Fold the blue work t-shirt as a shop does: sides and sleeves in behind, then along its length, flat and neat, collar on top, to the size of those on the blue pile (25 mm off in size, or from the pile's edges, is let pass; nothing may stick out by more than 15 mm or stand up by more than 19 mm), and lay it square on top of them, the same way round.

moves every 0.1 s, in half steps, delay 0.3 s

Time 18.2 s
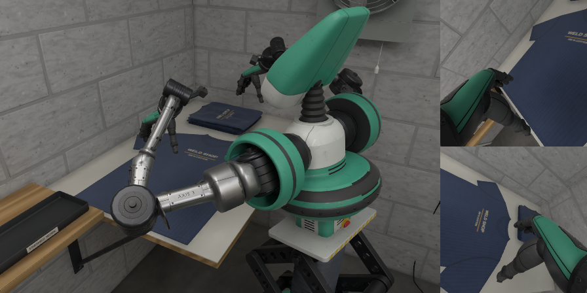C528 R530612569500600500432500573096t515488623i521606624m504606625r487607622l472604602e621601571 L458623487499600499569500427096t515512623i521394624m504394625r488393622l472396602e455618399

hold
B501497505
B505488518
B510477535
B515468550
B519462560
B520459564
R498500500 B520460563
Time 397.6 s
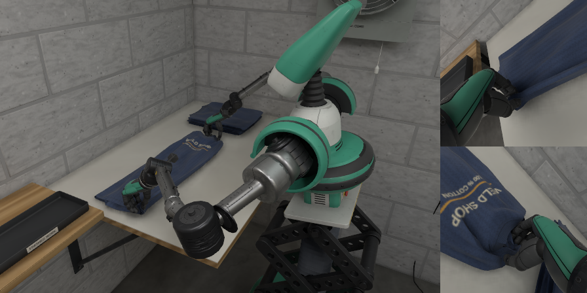C528 R493685625500600500405500531030t515522625i521568625m504567625r488567622l472571609e584587607 L436682486501600503588500453000t517459624i521444626m505447626r487453622l472451609e490626394

Rt500506500i500494500m500495500r500495500l500494500
Rt500506500i500494500r500495500l500494500
Rt500506500i500493500m500495500r500495500l500494500
Rt500507499i500493499m500495500r500495500l501494500
Rt500507499i500492499m500495500r500495500l501494500
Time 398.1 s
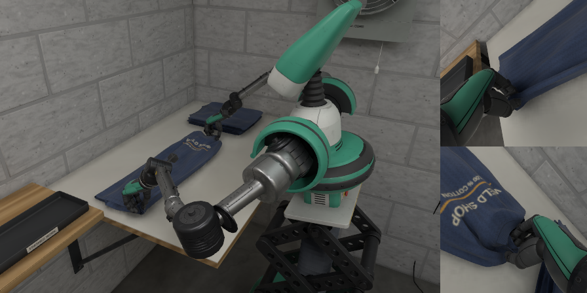C528 R493685625500600500405500531017t515529625i521560626m504561625r488559622l472563610e584587607 L436682486501600503588500453000t517459624i521444626m505447626r487453622l472451609e490626394

Rt500507500i500493499m500494500r500494500l500494500
Rt500502499i500493498m500494499r500494500l500494500
Rm500493499r500495499
Rm500492499
Ri499500500
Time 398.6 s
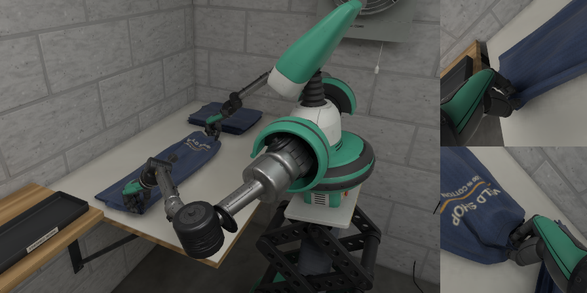C528 R493684625500600500405500531007t515532625i521553626m504556626r487552622l472554610e584587607 L436682486501600503588500453000t517459624i521444626m505447626r487453622l472451609e490626394

Rt501514497i499495498m501497498
Rt503527492i499490496m501495496
Rt504537485i498484492m501492494
Ri498483492
Rt504535485
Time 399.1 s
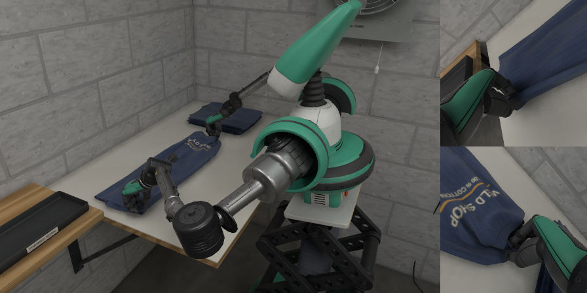C528 R493684625500600500405500531005t515529625i521547625m503551627r488547621l472550610e583587607 L436682486501600503588500453000t517459624i521444626m505447626r487453622l472451609e490626394

Ri497482491m501490495
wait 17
R502498502
R504492502
R506484504500502500500
R508478506500504500500
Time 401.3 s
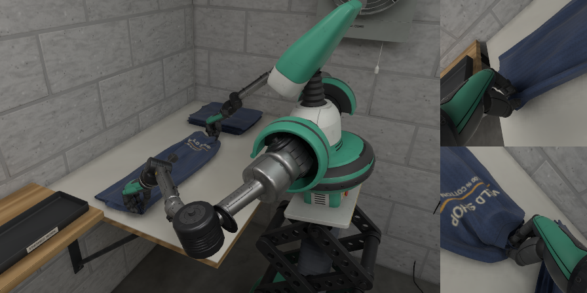C528 R493685625500600500405500531002t515533625i521549625m503552626r487547621l472550610e584587607 L436682486501600503588500453000t517459624i521444626m505447626r487453622l472451609e490626394

R512472505500506500500
R512470505500506500500
R512472505500506500500
R514474507500506500500
R516474507500506500500
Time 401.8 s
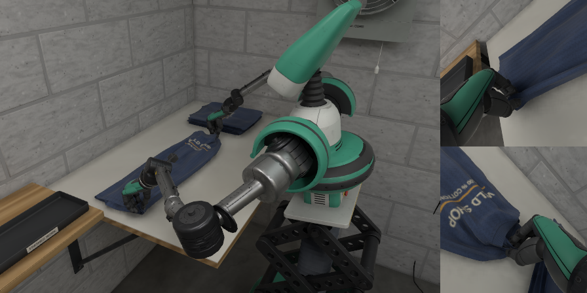C528 R495680626500600500406500534002t515534625i521549625m503552626r487547621l472550610e587585607 L436682486501600503588500453000t517459624i521444626m505447626r487453622l472451609e490626394

R518474505500506500500
R518476507500506498500e520490497
R516478507500504498500e520486495
R514482505500504500500e520492497
R510488503e514500499
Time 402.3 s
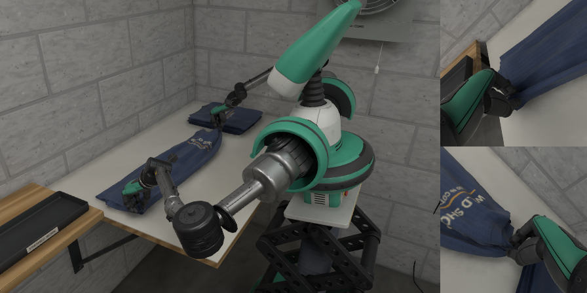C528 R499673628500600500408500539002t515534625i521549625m503552626r487547621l472550610e594583607 L436682486501600503588500453000t517459624i521444626m505447626r487453622l472451609e490626394

Re506500500
hold
hold
hold
hold
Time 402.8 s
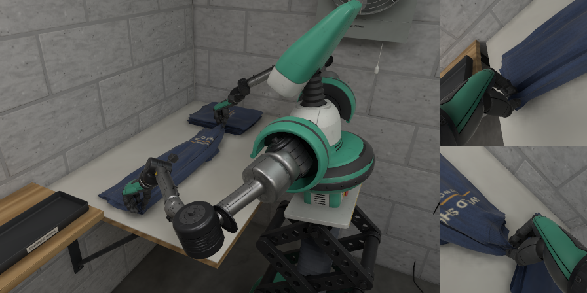C528 R502669629500600500409500542002t515534625i521549625m503552626r487547621l472550610e598581606 L436682486501600503588500453000t517459624i521444626m505447626r487453622l472451609e490627394

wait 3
R502500504500502500500
R503504510500506500500
R501508514500508500500
R499512514500508500500
R495516514
R493518512
R493522510
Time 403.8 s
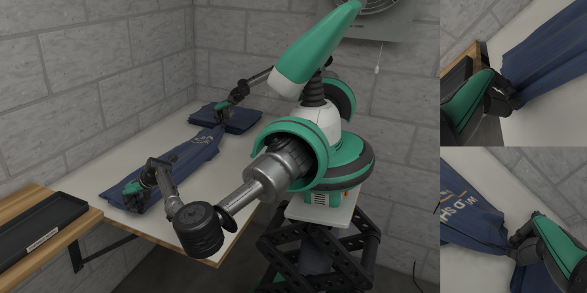C528 R502670631500600500411500545002t515534625i521549625m503552626r487547621l472550610e597581606 L436682486501600503588500453000t517459624i521444626m505447626r487453622l472451609e490626394

R491522509
R489522509
R489524509
R490526507
R490524505
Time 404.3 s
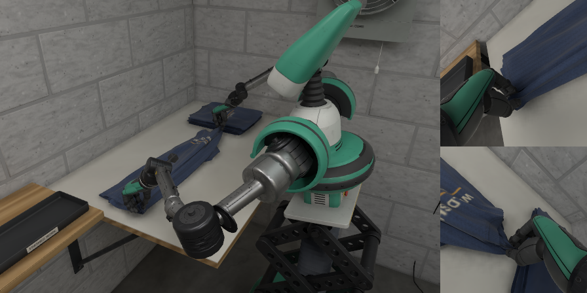C528 R500675634500600499412500547002t515534625i521549625m503552626r487547621l472550610e592583607 L436682486501600503588500453000t517459624i521444626m505447626r487453622l472451609e490626394

R492518504
R494512500
hold
hold
R502500502
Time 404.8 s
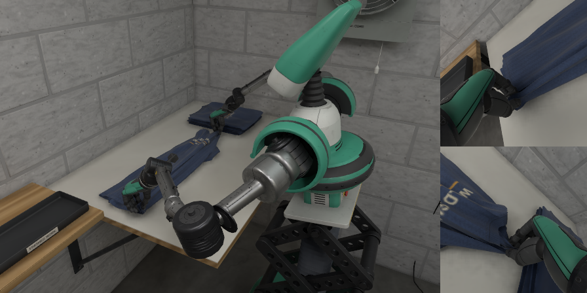C528 R497682635500600499411500547002t515534625i521549625m503552626r487547621l472550610e587586607 L436682486501600503588500453000t517459624i521444626m505447626r487453622l472451609e490626394

hold
hold
R498494500 L498494500
R498486502502500500500 L494486500
R496474502502500502500 L490474503502500502500
R494464502502500504500 L486462505502500504500
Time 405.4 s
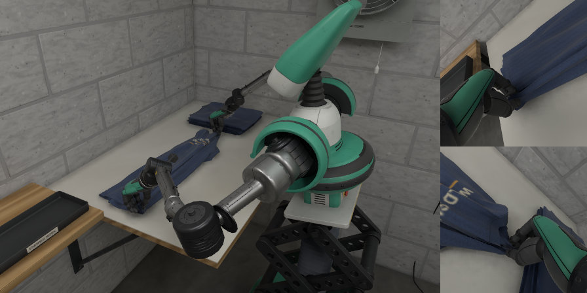C528 R497682635500600500412500547002t515534625i521549625m503552626r487547621l472550610e586586607 L436682486501600503588500453000t517459624i521444626m505447626r487453622l472451609e490626394

R490454503502500506500 L482452507502500506500e492484504
R488446503504500506500 L478446507502500506500
R488440503504500508500 L476438507504500508500
R488436503502500508500 L477436509504500508500
R490436503502500508500 L479434509504500508500
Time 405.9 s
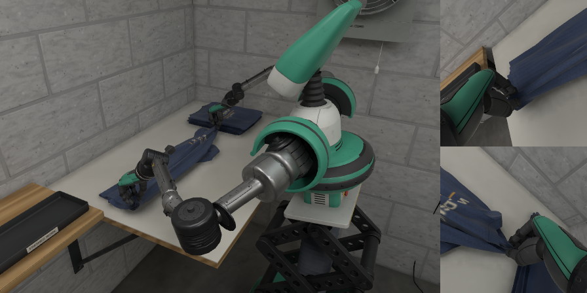C528 R495673636497600502412496547002t515534625i521549625m503552626r487547621l472550610e589583607 L432673487498600505588504453000t517459623i521444626m505447626r487453622l472451609e489625395

R488434503504500508500 L479434509504500506500
R488434503504500506500 L479434509502500506500
R488440503504500506500 L480438507502500508500
R494462502 L488462505
R500486502500500502500 L496486502
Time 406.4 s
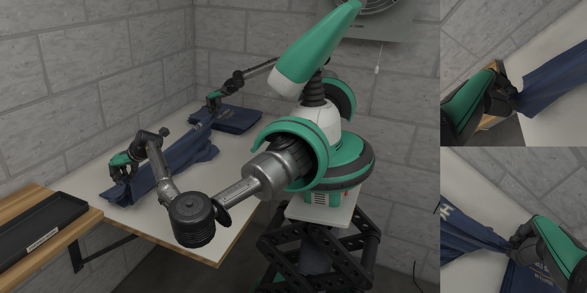C528 R492656637490599506412488547002t515534625i521550625m503553626r487547621l472550610e594579605 L425655490492599509588511454000t517459623i521444626m505447626r487453622l472451609e486622397

hold
hold
hold
hold
L498500498
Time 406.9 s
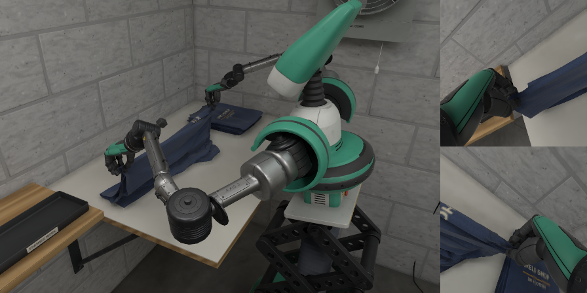C528 R490649637487599507413486546002t515534625i521550625m503553626r487547621l472550610e596578605 L423649491489599509587514454000t517459623i521444626m505447626r487453622l472451609e485621399

L496502500
hold
hold
hold
hold
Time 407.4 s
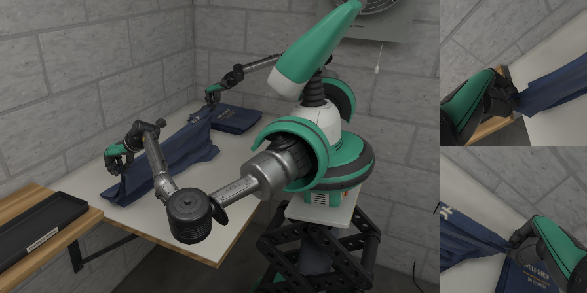C528 R490649637487599507413486546002t515534625i521550625m503553626r487547621l472550610e596578605 L423649491489599509588514454000t517459623i521444626m505447626r487453622l472451609e485621399

R496472500502500504500 L492472502502500504500
R490444503504500506500 L482444505504500506500
R490432503504500508500 L480430507504500506500
R490434503504500508500 L482432507502500506500
R490434505504500508500 L482432507502500508500
R492434504504500508500 L484434507505500510500e491482511
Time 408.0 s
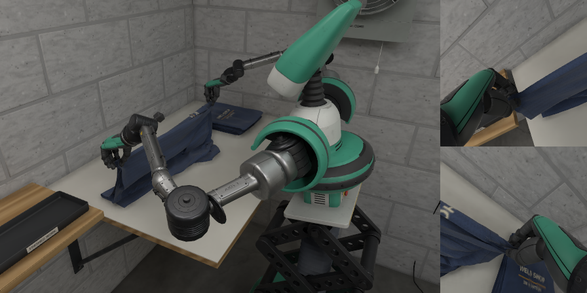C528 R489642638485598509413482546002t515534625i521550625m503553626r487547621l472550610e597577604 L420642492486598511587517454000t517459623i521444626m505447626r487453622l472451609e484620400

R492434502504500508500 L484432507505500510500
R492432502504500508500 L484432505505500510500
R490434503504500508500 L484432505505500510500
R490434503505500510500 L484432505505500510500
R492436502505500510500t504533485m502489494 L484432505504500508500
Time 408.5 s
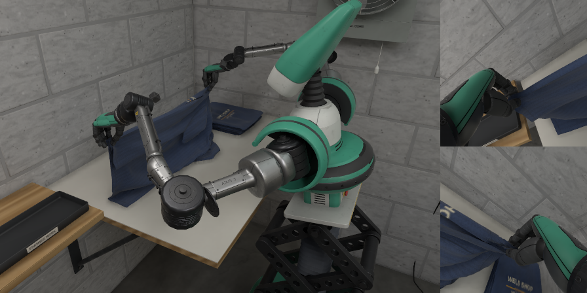C528 R486624639477597513415474545002t515534625i521550626m503553626r487547621l472550610e600574603 L415623494479597515585525455000t517459623i521444626m505447626r487453622l472451609e480616404

R492434502504500508500 L486432505505500510500
R492432504504500508500 L486430507507500510500
R494434502505500510500 L486432505505498510500
R494434502505500510500 L486432505505498510500e491474519
R492434504504500508500e497484490 L488430505505500510500
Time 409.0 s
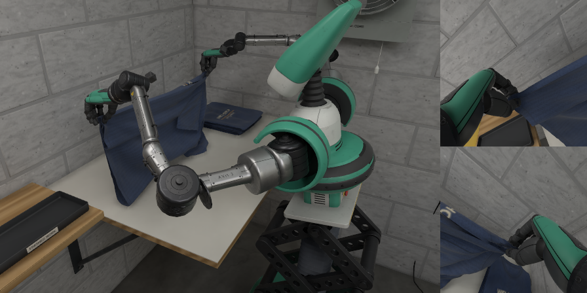C528 R484606639470594517417466544002t515535625i521550626m504553626r487547621l472550610e601571601 L411605496471594519583534456000t517459623i521444626m505447626r487453622l472451609e477613410

R492434502504498508500e495484490 L488430505505500510500
R494434502505500510500 L488430503505500510500
R494438502504500508500 L490436503504500508500
R494440502504500508500 L492438502504500508500m500513493
R496450502504500508500 L492446502504500508500
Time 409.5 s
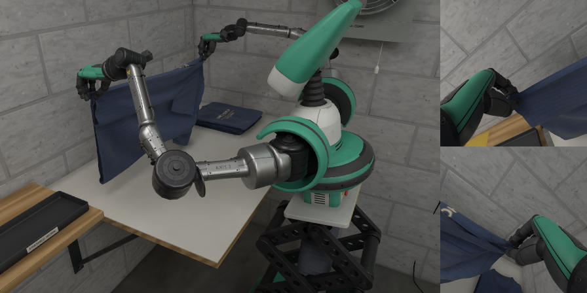C528 R481589640462590520420457542002t515535625i521550626m504553626r487547621l472550610e601567599 L407587498464590523580543458000t517459623i521444626m505447626r487453622l472451609e475606416

R496458500 L494456502504500508500
R498470500502500504500 L496468500
R500480500 L498480500
L500490500500500502500i498527487
hold
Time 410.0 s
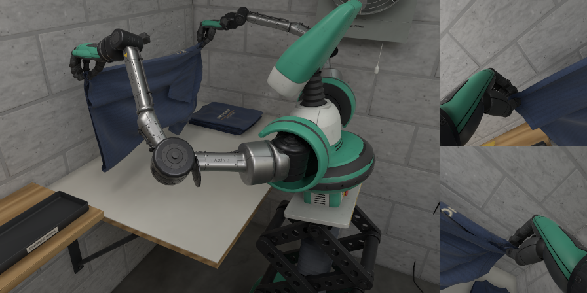C528 R480575641457587523423451541002t515535625i521550626m504553626r487547621l472550610e599565597 L404572499458587526577549459000t517459623i521444627m503448625r487453622l472451609e473600422

hold
hold
R500498500
hold
hold
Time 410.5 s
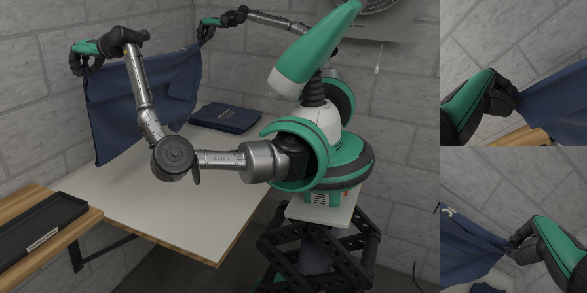C528 R480573641456587523423451541002t515535625i521550626m504553626r487547621l472550610e599564597 L404571499458587526576550459000t517458623i521444627m503448625r487453622l472451609e473599423

hold
L500498498
hold
hold
hold
hold
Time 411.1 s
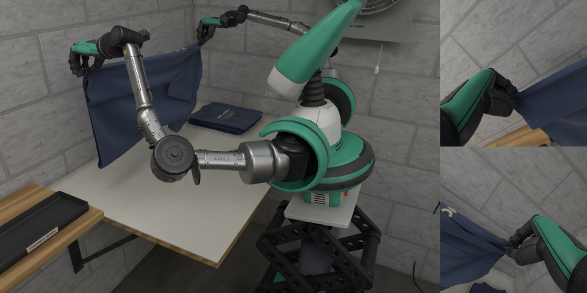C528 R480573641456587523423451541002t515535625i521550626m504553626r487547621l472550610e598564597 L404571499458587526576550459000t517458623i521444627m503448625r487453622l472451609e473599423

hold
hold
hold
hold
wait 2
R504498504 L500500496
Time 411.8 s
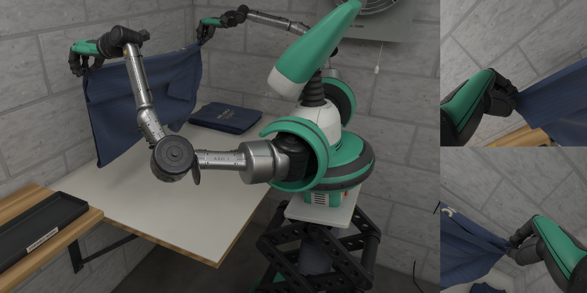C528 R480573641456587523423451541002t515535625i521550626m504553626r487547621l472550610e598564597 L404571499458587526576550459000t517458623i521444627m503448625r487453622l472451609e473599423

R504498508 L498500494
R506498508 L498498494
R506500508 L498498492
R504500508 L498498492
R504500508 L498498492
R504498506
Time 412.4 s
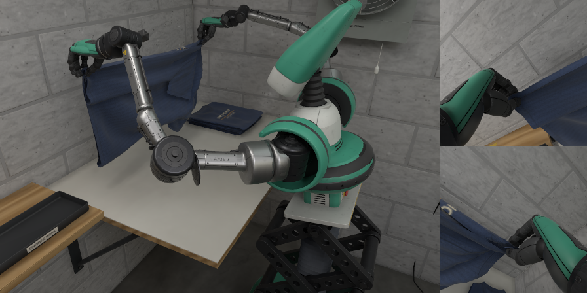C528 R480573642456587523423451541002t515535625i521550626m504553626r487547621l472550610e599565597 L403571498458587526576550459000t517458623i521444627m503448625r487453622l472451609e473600422

hold
hold
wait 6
R502500502 L502492500500498502500
R500502502500500502500 L502484502
R500504504498498502500 L504470506498498504500
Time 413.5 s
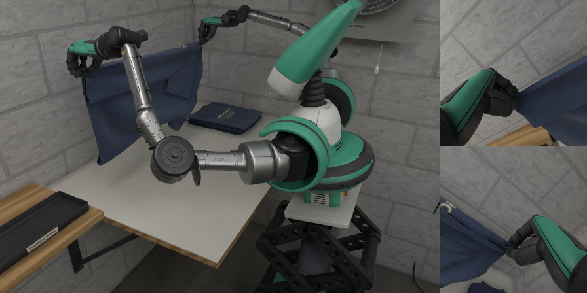C528 R481573643456587523423451541002t515535625i521550626m504553626r487547621l472550610e599565598 L403570497458587527576550459000t518458623i521444627m503449625r487453622l472451609e474600422

R502504506498498502500 L507458510496496506500
R502504506498498502500 L509446513496496506500
R502506506498498504500 L511440513496496508500
R500506506496496504500 L511438513496494508500
R500506506496496504500 L511438515496494508500
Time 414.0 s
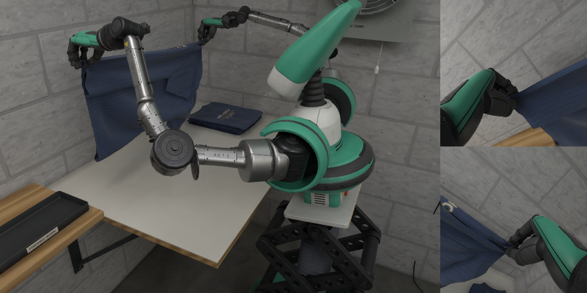C528 R481574644455587522423450540002t515535625i521550626m504553626r487547621l472550610e599566598 L404564499454586525576552460000t518458623i521444627m503449625r487453622l472451609e473596425

R500506506 L511438517496494508500
R500508506496498502500 L511438515497496510500e512452527
R500508506496496504500 L511438515497496510500e514454529
R500506504496496504500 L511438515496496508500e516456535
R500506504496498504500 L511438515496494508500
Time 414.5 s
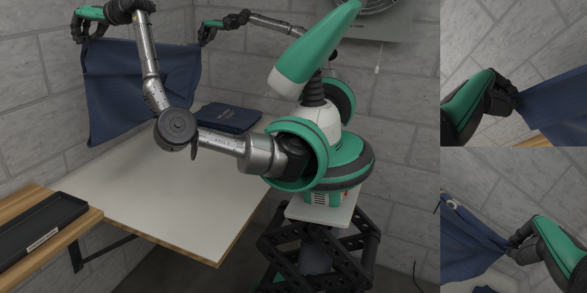C528 R481576645452586518424449540002t515535624i521550626m504553626r487547621l472550610e600569600 L406547504448583520574556462000t518458623i521443627m503449625r487453622l472451609e474586434

R500508506496498504500 L511440513496494508500
R502508504 L511446513498496508500
R500506504498498502500 L509452511498496508500
R500504502 L504464506
L504476504498498504500
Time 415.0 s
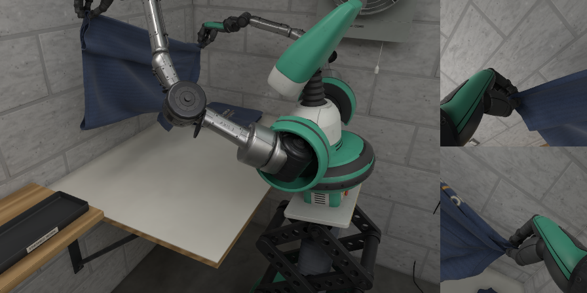C528 R480578647448584513425448540002t515535624i521551626m504553626r487547621l472550610e600572602 L409530508441579515571560463000t518458623i522443627m503449625r487453622l472451609e480572445

R500500500500498500500 L502488500
hold
R502500502500500500500
R502500502
hold
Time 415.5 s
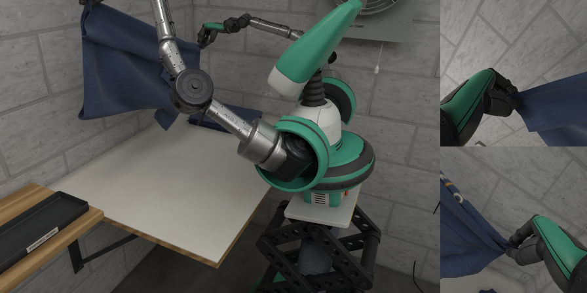C528 R480579647447584512425447539002t515535624i521551626m504553626r487547621l472550610e600573602 L410524509439578512570561463000t518458623i522443627m503449625r487453622l472451609e483568449

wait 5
R500500504 L496506500502500500500
R497500510502502500500 L492514504
R493502516504504500500 L487528509502502500500
R489504523504506500500 L481540513
R486506529506508500500 L477550517502502498500
R484506533508510500500 L475556520504502498500
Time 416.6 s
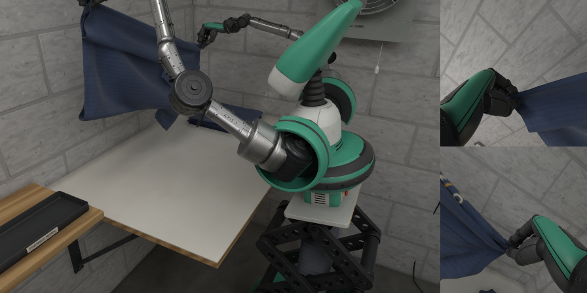C528 R480579648447584513425447540002t515535624i521551626m504553626r487547621l472550610e599573602 L409526510438578513570562463000t518458623i522443627m503449625r487453622l472451609e482569449

R484508533508510500500 L473562522504504498500
R484508533506510500500 L473564522504504498500e483536487
R484510531506510500500 L475564520504502498500
R484512531508510500500 L475566520504502498500
R486510529508510500500 L477566519504504498500
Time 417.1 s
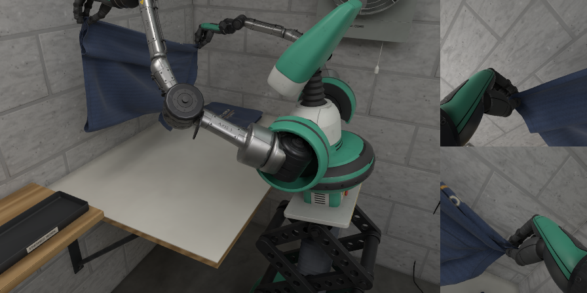C528 R476580656449583520428445543002t515535624i521551626m504553627r487547621l472550610e593571601 L403539516440578516570561463000t518458623i522443627m503449625r487453622l472451609e477578447

R486512527508508500500 L477566517504504498500
R485514525506508500500 L477566517504504498500
R483518525506510500500 L479568517504504498500
R483520523506510502500 L479568517504502498500
R485522521506510502500 L479568517504502498500
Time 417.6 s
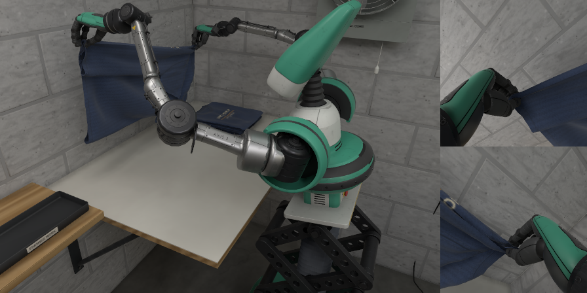C528 R471584664452582529431443545002t515535624i521550626m504553627r487547621l472550610e586571600 L397557521442579520570561463000t518458623i522443627m503449625r487453622l472451609e474588445

R487526523506510500500e476504495 L479568517504502498500
R487528521508508500500e476512501 L481568515504504500500
R485530519508508500500e476516503 L483568515504504500500
R485532519506510500500e476518501 L481568513504502498500
R487528517504508500500e480518501 L483558511504502498500
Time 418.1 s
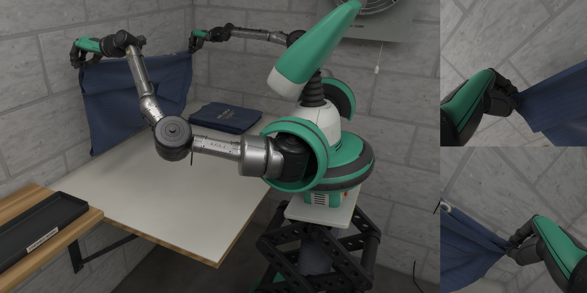C528 R467590670455581537435441548002t514535624i521550626m504553627r487547621l472550610e578571599 L391574527444579524570561463000t518458623i522443627m503449625r487453622l472451609e471598445

R491526513504506500500e484520505 L487552509
R494518508504506500500e490516505 L492536504502502500500
R498510506e494510502 L496522502
R504506500e500506506 L502514498500500498500
R508506498 L506512494
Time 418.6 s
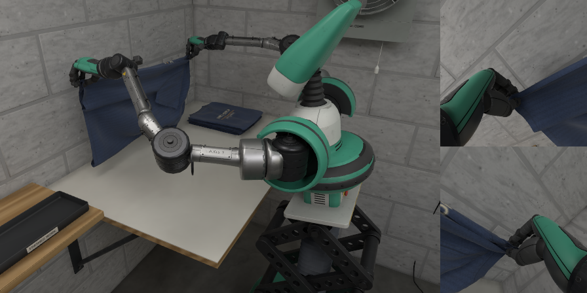C528 R463598675458579544438440550002t514535624i521550626m504553627r487547621l472550610e572576600 L386590531445579528570562463000t518458623i522443627m503449625r487453622l472451609e471606444

R516510495498500498500 L513514489500500496500
R521516491498498498500 L519520487498500496500
R527520488496498496500 L523526487498500494500
R529524486496498496500 L527530484498500494500
R531528484496496494500 L529530482498500494500e500508468
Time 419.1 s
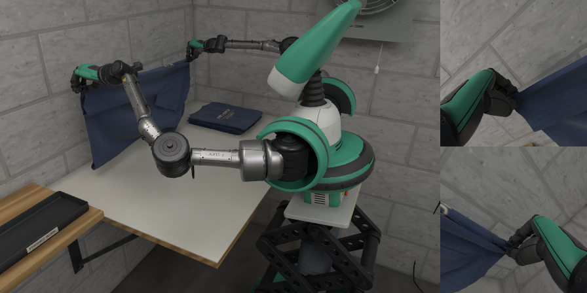C528 R464602675459580545439440551002t514535624i521550626m504553627r487547621l472550610e574577601 L387595531446579528570561463000t518458623i522443627m503449625r487453622l472451609e471608442

R531528484494496494500 L527532480496500492500
R531528482494496494500 L527532478496500492500
R529528478494498494500 L527534476498500492500
R527530476494496494500 L526532474498500492500
R524528474494496494500 L524532472495500490500
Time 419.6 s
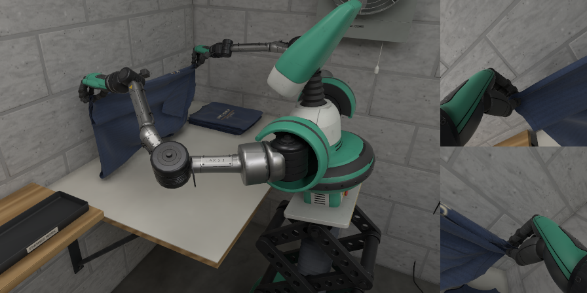C528 R471608671461583541435444551002t514535624i521550626m504553627r487547621l472550610e583577603 L394603527450583526573556461000t518458623i522443627m503449625r487453622l472451609e471612435

R524528474494496492500 L522534471495500490500
R524528474494496492500 L522532471495500490500
R524528472494494492500 L524532470495500490500
R524526470494494492500 L524532470497500490500
R524528470492496493500 L524534468497502490500
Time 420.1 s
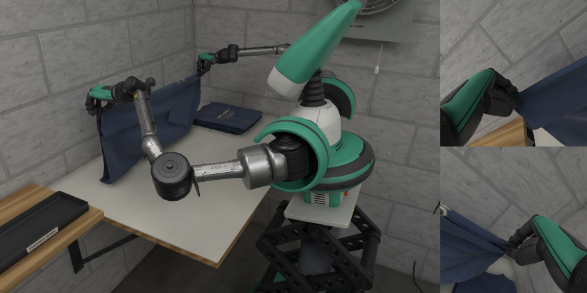C528 R478616665464586535431450552002t514535624i521550626m504553627r487547621l472550610e591579605 L401611521456587523577550460000t518458623i522443627m503449625r487453622l472451609e472615427

R524528470492496493500 L524532468495502490500
R524528470494494492500 L524532468495500490500
R524528470494494492500 L522532469495500490500
R522528469494494492500 L524532468495500490500
R522528469494494492500 L524532468495500490500
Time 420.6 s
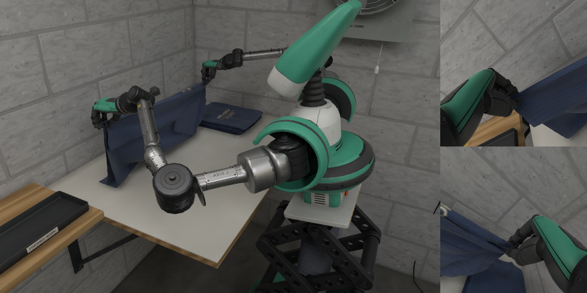C528 R484624658469591528426458552002t514535624i521550626m504553627r487547621l472550610e598580606 L407620513463590521580543458000t518458623i522443627m503449625r487453622l472451609e475618419

R522528469494496492500 L524532466497500490500
R524528468492496493500 L524534466497500490500
R524528468492494493500 L524532468495500490500
R522528469494494492500 L524532468495500490500e516494467
R522528469494494492500 L524534468495500490500
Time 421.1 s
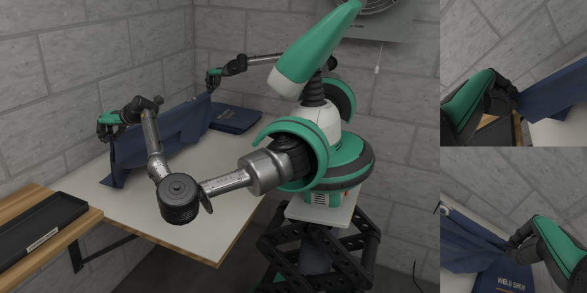C528 R490632650473594522421465551002t515535624i521550626m504553626r487547621l472550610e604583606 L413628505470594518583535457000t518458623i521443627m503449625r487453622l472451609e478619411

R524530468494494492500 L526534468495502490500
R524530468494494492500 L526534468495502490500
R524530468494494492500 L526534468497500490500
R524528470492494493500 L526536470497500490500
R524528470492496493500 L526536470495500490500
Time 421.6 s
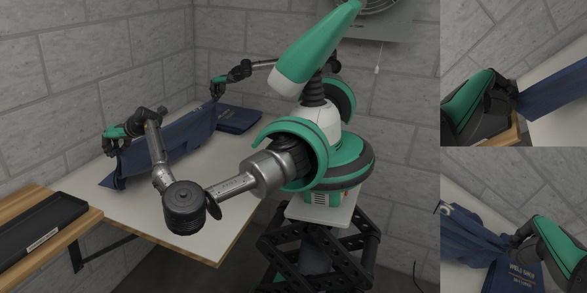C528 R496640642478596516417473549002t515535624i521550626m504553626r487547621l472550610e610587607 L420637497477596514585527455000t518458623i521443627m503449625r487453622l472451609e482619402

R524532470494496492500 L526536470495500490500
R524530472496496492500 L526536470496500492500
R526530472496498492500 L526536472496500492500
R526532472496498494500 L526534474496500492500
R526532474496498494500 L528536474496500492500
